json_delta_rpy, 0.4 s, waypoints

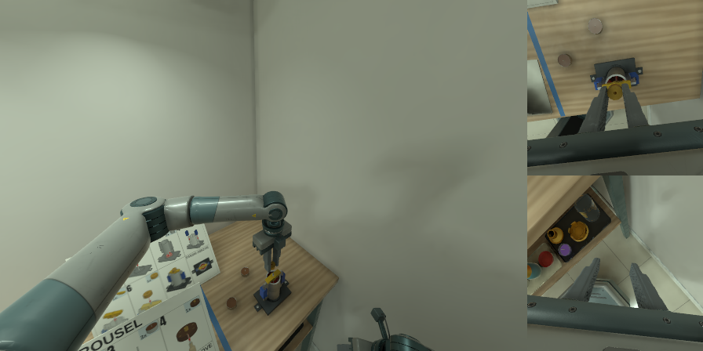R 407 -260 782, 34 16 -93, -11 -97 -21, 56. L 564 0 976, 0 0 -100, 66 -75 0, 26. Base. Camera 146 3 1546, 89 5 -45, 6 -100 0

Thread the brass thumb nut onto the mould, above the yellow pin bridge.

{"right": {"position": {"x": 0.0, "y": 0.4, "z": 0.2}, "rotation": {"roll": 0.0, "pitch": -0.1, "yaw": 0.0}}, "left": {"position": {"x": -5.2, "y": -6.0, "z": -18.1}, "rotation": {"roll": -0.1, "pitch": 0.2, "yaw": 0.6}, "grip": 0.00}, "base": {"forward": 0.0, "left": -0.1, "turn_left": 0.0}}
